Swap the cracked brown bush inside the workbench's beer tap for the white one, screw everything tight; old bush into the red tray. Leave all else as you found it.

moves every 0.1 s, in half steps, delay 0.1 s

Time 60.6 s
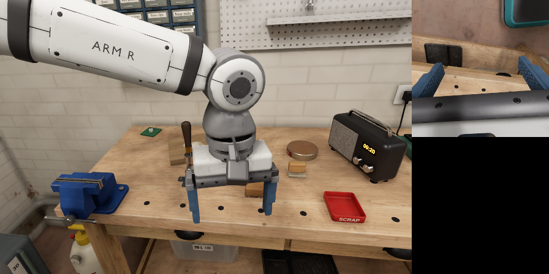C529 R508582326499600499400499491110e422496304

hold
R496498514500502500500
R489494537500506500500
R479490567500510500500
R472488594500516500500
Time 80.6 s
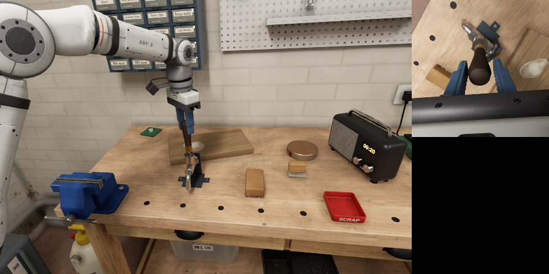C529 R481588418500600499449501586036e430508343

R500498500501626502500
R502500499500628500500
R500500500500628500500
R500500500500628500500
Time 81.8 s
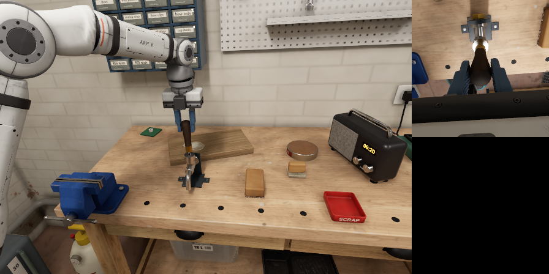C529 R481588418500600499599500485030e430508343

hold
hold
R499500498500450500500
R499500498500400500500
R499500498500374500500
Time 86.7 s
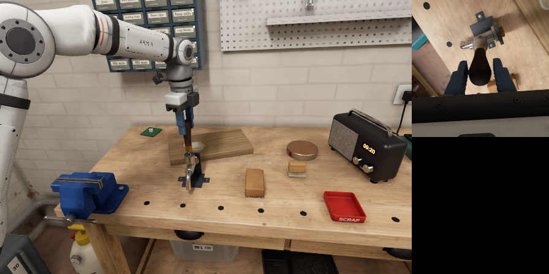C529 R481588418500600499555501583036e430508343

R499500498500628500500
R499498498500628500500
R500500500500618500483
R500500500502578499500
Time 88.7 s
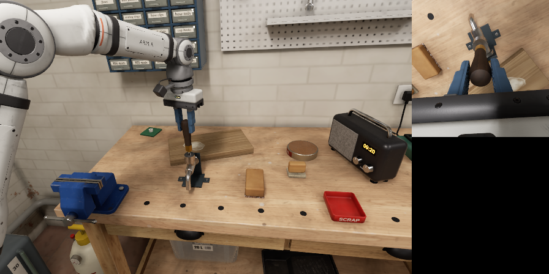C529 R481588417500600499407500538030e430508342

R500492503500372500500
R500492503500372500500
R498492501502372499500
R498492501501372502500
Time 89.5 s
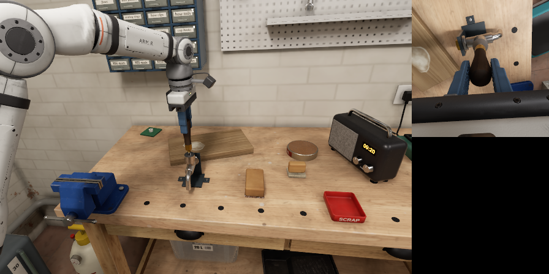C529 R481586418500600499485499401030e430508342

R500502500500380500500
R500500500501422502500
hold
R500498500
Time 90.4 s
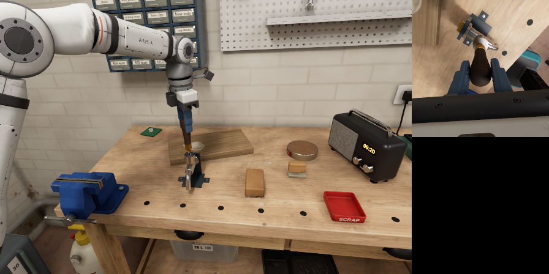C529 R480585418500600499549499413030e430508342

R428492480500576500500
R414514479500598500500
R415528480500606500500
R424540481498610501500
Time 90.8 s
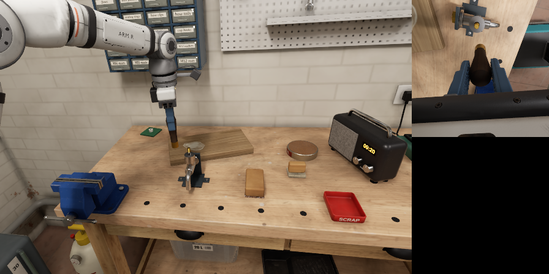C529 R468583415500600500503500400030e423503336

R429544482498612501500
R435548483500612500500
R439554484500612500500
R443560486501610502500
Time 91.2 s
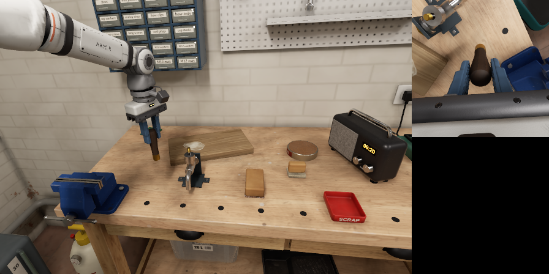C529 R453592411501600499432500427030e417501332

R447568488501610502500
R456580489500608500500
R464590490498602501500
R478586495498576501500
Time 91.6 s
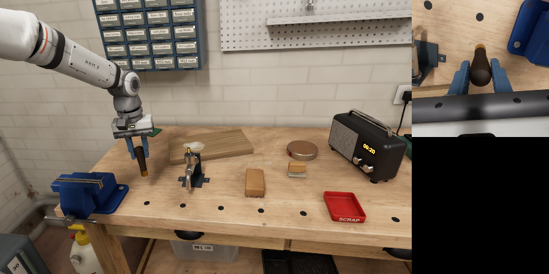C529 R443606409500600499400500495030e414501333

R490572497500548500500
R499548498502522499500
R500532497
hold
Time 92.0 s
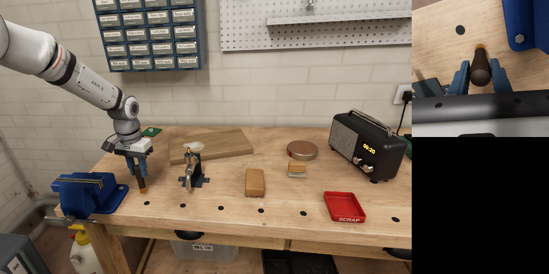C529 R440621408500600499406501533030e416504340

R500506500
R500506500498500501500
hold
hold
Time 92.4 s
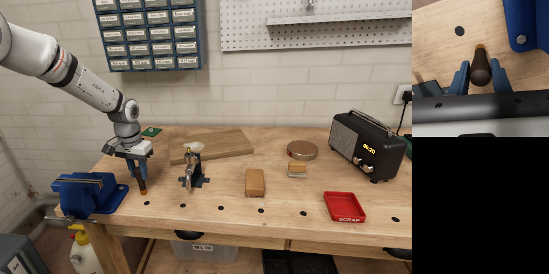C529 R440622408500600499406501534030e416504341

R500500500500500500500
hold
hold
hold
R500500500500500500513
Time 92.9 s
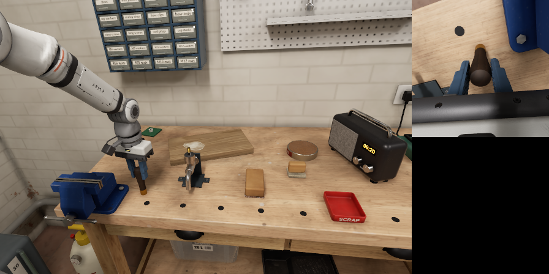C529 R440622408500600499406500534030e416504341

hold
hold
hold
R500498500
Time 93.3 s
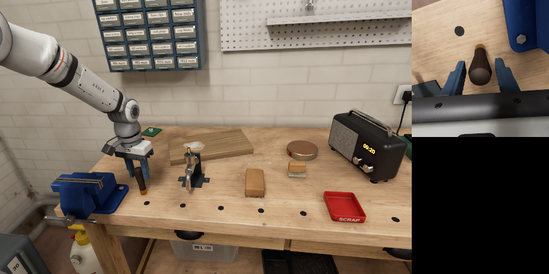C529 R440623408500600499406500534043e416504341

R500484500
R500464500
R500444500500506500500
R503432500500518500504
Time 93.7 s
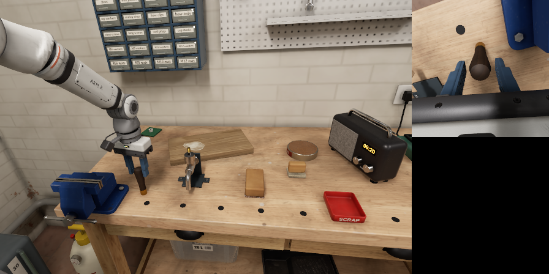C529 R440618408500600499406500534043e415503339

R517430505500546500500
R535432508500578500500
R550444511498600501500
R557456514498606501500
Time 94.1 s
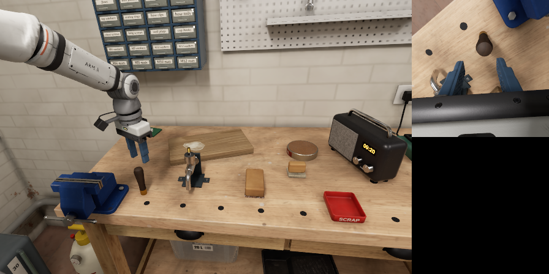C529 R444604409500600499427501568047e414501333

R560468514500608500500
R560474514502608499500
R558482515502608499500
R558486515500608500500
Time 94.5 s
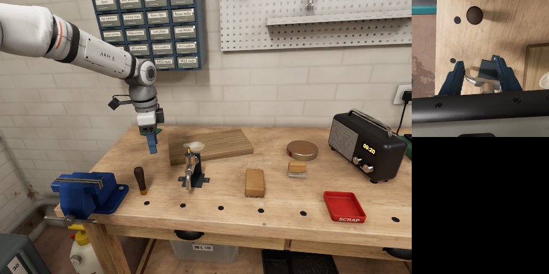C529 R456597412500600500494500600047e418502335

R561490516500608500500
R560494514500608500500
R562500514500608500500
R564506516500608500500
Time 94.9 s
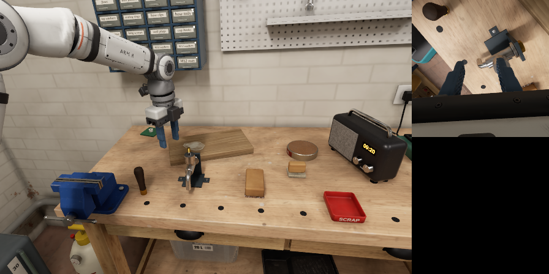C529 R468596415499600499565501576047e424505339

R561520516500606500500
R553538512500604497500
R535556508499592498500
R514568504500574500500
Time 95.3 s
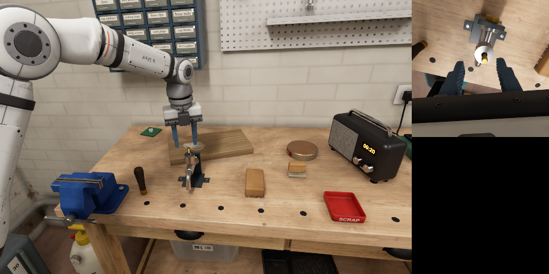C529 R480601417500600499599500513047e431509344

R501566502502546499500
R499556498502520499500
R499534498
hold
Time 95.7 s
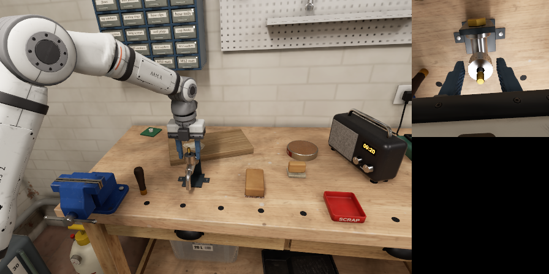C529 R481614418500600500599500484047e434513348

hold
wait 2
R500500500500500500476
hold
hold
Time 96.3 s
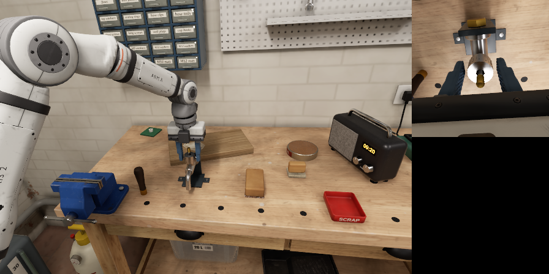C529 R481614418500600500599500485047e435513349

hold
hold
hold
R500498500500492500500
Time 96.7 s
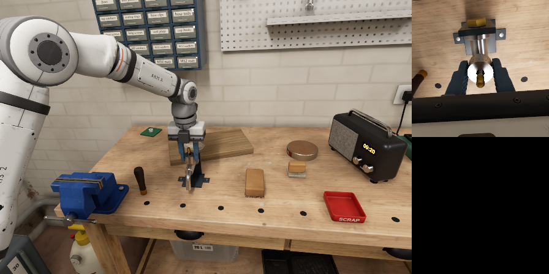C529 R481615418500600500599500485034e435513349

R500498500500450500500
R500498500500404500500
R500498500500376500500
R500498500500370500500
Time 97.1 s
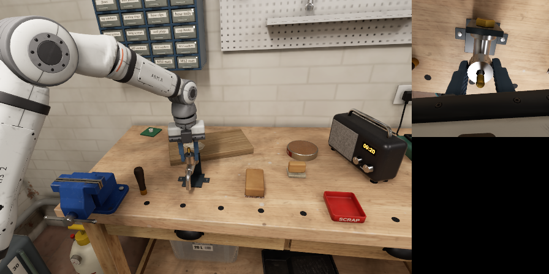C529 R481615418500600500599500517034e435513349

R500498500500372500500
R500498500500372500500
R500498500500372500500
R500498500500372500500
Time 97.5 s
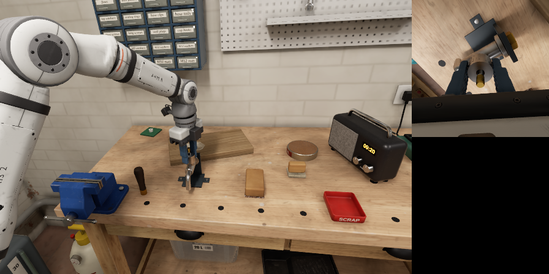C529 R481614418499600500548501588034e435513349

R500498500500372500500
R501498502500372500500
R501498502500372500500
R501498502502372499500
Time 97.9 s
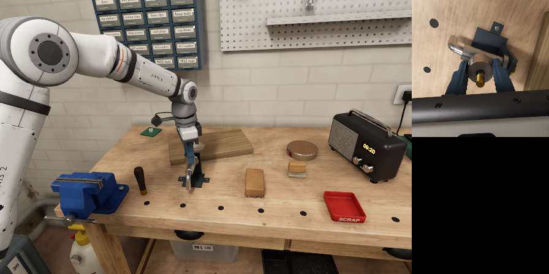C529 R481614417499600499461501592034e435513349

R501498502502372499500
R501498502500372500500
R500498503500372500500
R500498503500372500500
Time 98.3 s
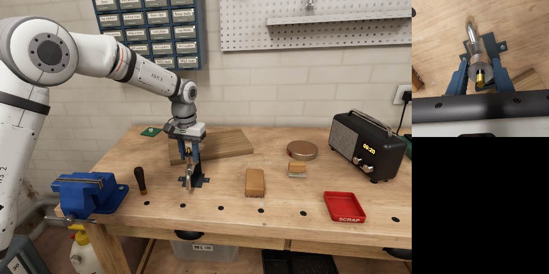C529 R481614417500600499404500526034e435513349

R500498503500372500500
R500498503500372500500
R498498501500374500500
R498498501500374500500
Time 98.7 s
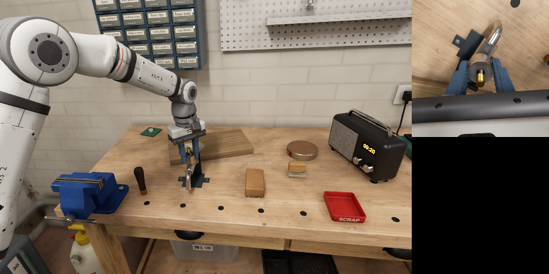C529 R481614417500600499419499441034e435513349

R498498501500372500500
R498498501500372500500
R498498501500372500500
R498498501500380500510
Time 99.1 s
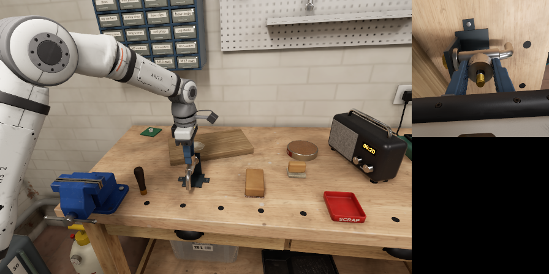C529 R481614417500600499496499400034e435513349

R498498501500422500506
R498498501500476500500
R499500498500544500500
R500500497500596500500
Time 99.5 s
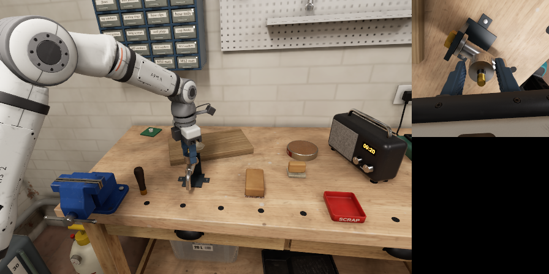C529 R481614418500600500549499413040e434513349

R500500500500624500500
R500500500500628500500
R500500500500628500500
R500500500500628500500
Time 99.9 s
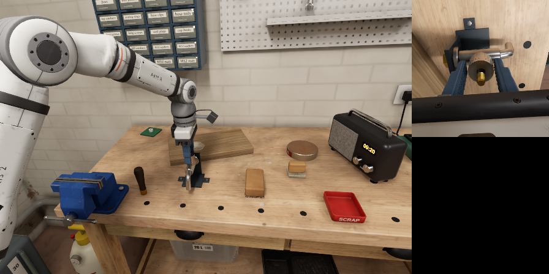C529 R481614418500600499475499403040e434513349

R500500500500628500500
R500500500500626500500
R500500500500626500500
R500500500500628500500
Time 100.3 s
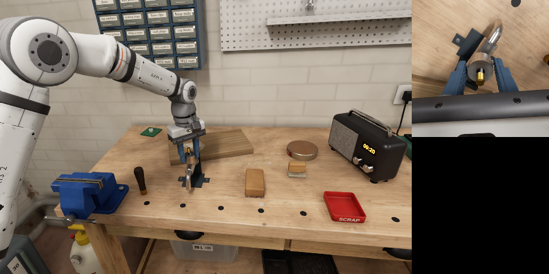C529 R481614418500600499409500459040e434513349

R500500500500628500500
R500500500500628500500
R499498498500628500500
R502500499500626500500
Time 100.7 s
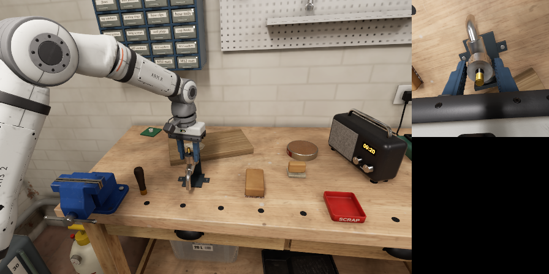C529 R481614418500600499411501546040e435513349

R502500499500626500500
R500500500502628499500
R500498500502628499500
R500498500500628500500
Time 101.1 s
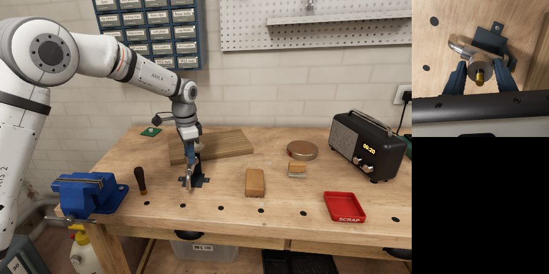C529 R481614418500600499480501598040e435513349

R500500500501628502500
R500500500500628500500
R499500498500626500500
R500500500500618500483
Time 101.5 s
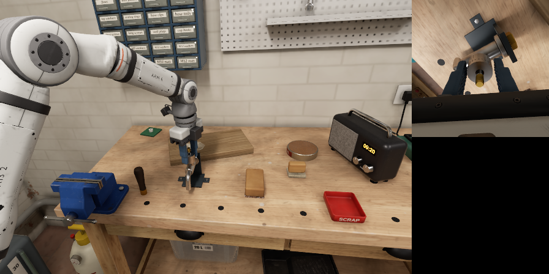C529 R481614418500600499565501576040e435513349

R500500500500578500500
R500498500500524500500
R500498500500456500500
R500498500500404500500
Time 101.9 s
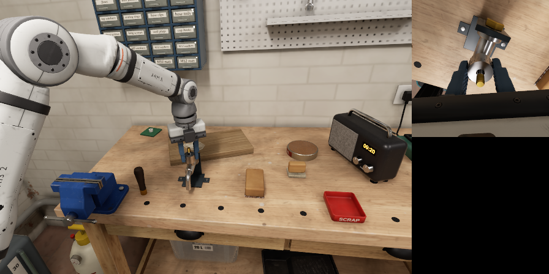C529 R481614418500600499595501531034e435513349

R500498500500378500500
R500498500500374500500
R500498500500372500500
R500498500500372500500
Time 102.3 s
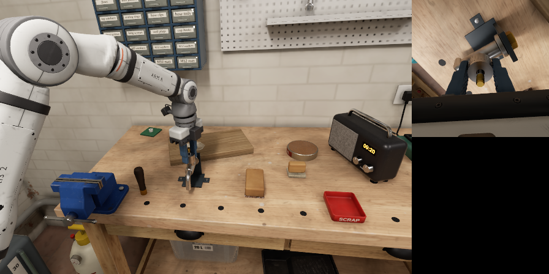C529 R481614418500600499548501588034e435513349

R500498500500372500500
R500498500500372500500
R500498500500372500500
R500498500500372500500
